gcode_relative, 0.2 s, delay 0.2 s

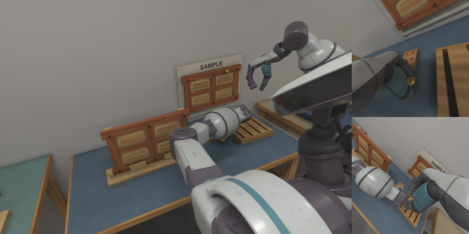R 626 -284 1236, 0 0 -100, 95 31 -1, 20, tips 21 38 154, 34 78 155, 9 78 155. L 806 -226 832, 0 0 -100, -86 -50 0, 43, tips 21 -27 153, 34 -89 155, 9 -90 154. Base. Camera -65 370 1610, 82 -28 -50, -37 -93 -9

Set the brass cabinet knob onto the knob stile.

T1 G91 G1 X0.0 Y0.0 Z0.0 A0.0 B0.0 C0.0 S20.1
T2 G91 G1 X0.0 Y0.0 Z0.0 A0.0 B0.0 C0.0 S32.9
T2 M100 (thumb) -0.1 -2.6 0.0
T2 M100 (index) 0.0 3.4 0.0
T2 M100 (middle) 0.0 2.1 0.0
